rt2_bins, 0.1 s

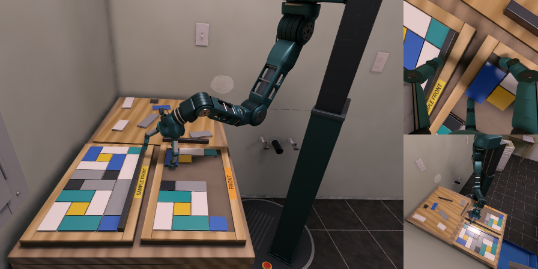R 356 437 53, 28 7 -96, -78 -56 -27, 121, tips 0 -68 153, 60 34 153, -60 35 153. Base. Camera -156 1027 565, 45 -75 -49, -84 -54 6

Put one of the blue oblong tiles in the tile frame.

0 131 125 128 128 128 128 48 128 128 128 128 128 128 128 128 128 128 128 128
